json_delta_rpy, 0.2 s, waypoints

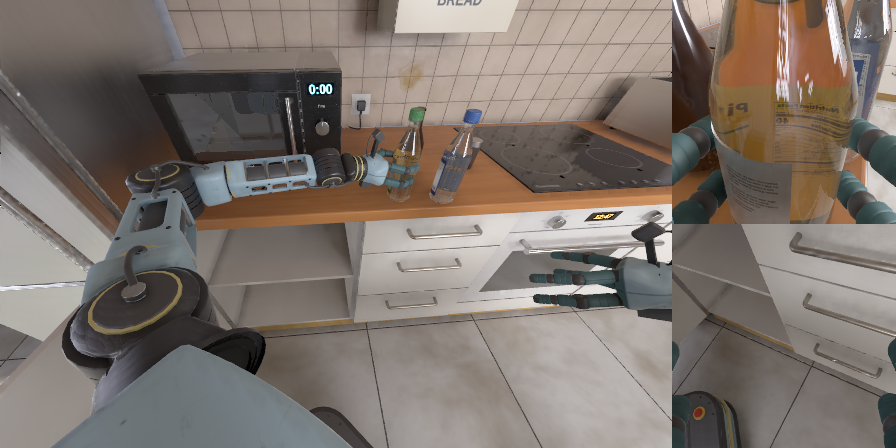R 561 -98 883, 7 77 -63, 94 -25 -21, 112, tips 19 -66 131, 19 66 131, -19 66 131, -19 -66 131. L 641 265 942, 88 -42 -21, -43 -90 0, 57, tips 19 36 130, 19 -37 131, -19 -37 131, -19 36 131. Head 40 43. Camera 117 54 1241, 56 47 -68, 65 -76 0

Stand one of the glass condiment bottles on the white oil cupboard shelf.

{"right": {"position": {"x": 0.4, "y": 0.8, "z": -0.2}, "rotation": {"roll": 0.0, "pitch": -0.1, "yaw": 0.0}}, "left": {"position": {"x": -12.5, "y": -14.7, "z": 19.8}, "rotation": {"roll": -0.4, "pitch": -0.2, "yaw": -1.5}, "grip": 0.38, "thumb": {"thumb_x": 0.0, "thumb_y": -22.6, "thumb_z": -5.5}, "index": {"index_x": 0.0, "index_y": 33.6, "index_z": -9.9}, "middle": {"middle_x": 0.0, "middle_y": 34.6, "middle_z": -9.9}, "ring": {"ring_x": 0.0, "ring_y": -31.7, "ring_z": -9.2}}}
